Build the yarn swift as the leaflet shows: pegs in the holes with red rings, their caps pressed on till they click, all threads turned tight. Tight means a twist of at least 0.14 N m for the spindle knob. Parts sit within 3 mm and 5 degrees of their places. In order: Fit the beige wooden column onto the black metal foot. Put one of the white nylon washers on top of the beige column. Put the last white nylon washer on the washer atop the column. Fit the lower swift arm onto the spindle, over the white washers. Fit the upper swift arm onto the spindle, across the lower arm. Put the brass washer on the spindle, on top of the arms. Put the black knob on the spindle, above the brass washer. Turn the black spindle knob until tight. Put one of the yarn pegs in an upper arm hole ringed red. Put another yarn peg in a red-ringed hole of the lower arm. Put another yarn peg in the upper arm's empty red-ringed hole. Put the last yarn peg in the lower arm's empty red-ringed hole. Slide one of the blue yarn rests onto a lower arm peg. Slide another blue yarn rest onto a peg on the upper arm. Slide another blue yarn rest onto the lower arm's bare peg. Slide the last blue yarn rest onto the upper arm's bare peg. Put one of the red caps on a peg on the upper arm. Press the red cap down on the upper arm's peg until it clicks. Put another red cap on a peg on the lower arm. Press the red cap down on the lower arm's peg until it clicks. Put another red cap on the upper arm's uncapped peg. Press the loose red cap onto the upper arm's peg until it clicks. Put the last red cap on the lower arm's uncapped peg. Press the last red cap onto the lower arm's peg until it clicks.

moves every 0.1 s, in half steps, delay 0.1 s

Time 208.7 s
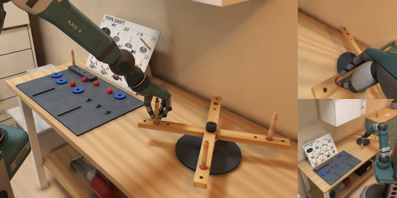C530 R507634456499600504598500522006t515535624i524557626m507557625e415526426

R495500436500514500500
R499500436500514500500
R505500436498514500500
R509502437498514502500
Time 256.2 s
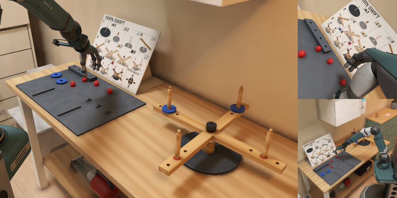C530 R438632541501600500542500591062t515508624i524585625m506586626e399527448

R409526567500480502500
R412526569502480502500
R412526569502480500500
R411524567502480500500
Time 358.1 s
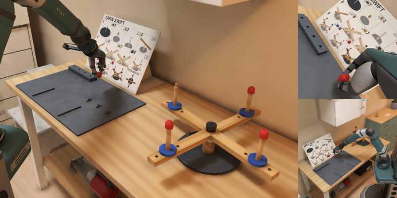C530 R449638547500600500548500588009t516529624i515564626m506544568e405533457

R583468432498520500500t500507498m500501498
R583468432498520500500m500501498
R583468432500520498500i501493498
R583466432500520498500
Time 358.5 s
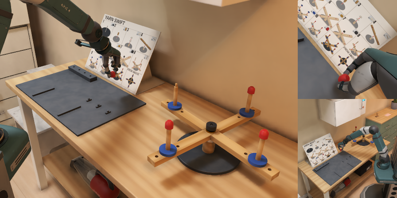C530 R466631533499600500561500580009t515529624i515563626m506545566e407529449

R582466430498520500500
R583466432498520500500
R583468432500520500500
R583468432500520498500
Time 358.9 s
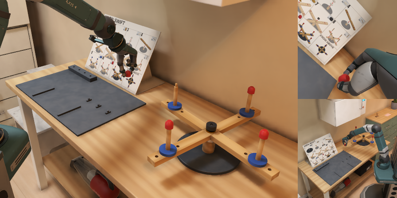C530 R483624518500600500572500569010t515529624i515563625m506545565e409528442

R582468430500520498500
R582466430500520500500
R582466430500520500500
R580468430498518500500
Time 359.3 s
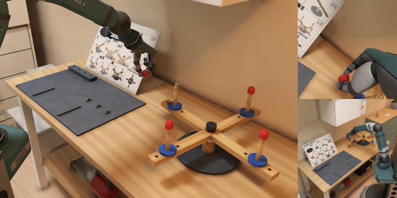C530 R500616504500600500582500557010t515529624i515563625m506545565e413528438

R578470430498518500500
R577470432500518498500
R569478440500516498500
R557490449500512500500
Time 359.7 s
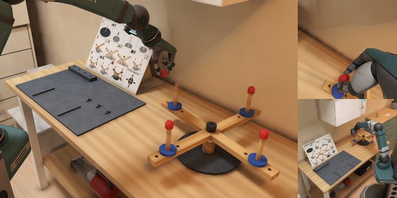C530 R516610490500600500589500546010t515529624i515563625m506545565e418529435

R540498464500508500500t501506499i501494499
R519500481t501505499i501495499
R504500494500500498500i500496499m500499501
Rm500499502
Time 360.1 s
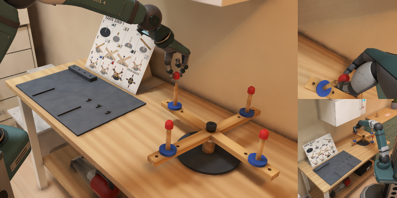C530 R525608483499600500592500540010t516529624i515563626m506545565e422531434

Rt500505499
R502506500m500500502
R502516504498498500500
R502520504
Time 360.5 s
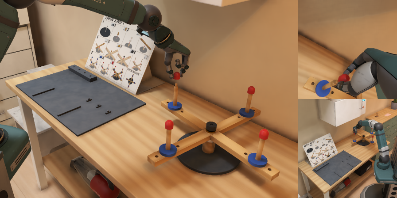C530 R525609483500600500592500540009t516529624i515564626m506544567e422531434

R502520504498498500500
R500516502
R500512500
R498510500
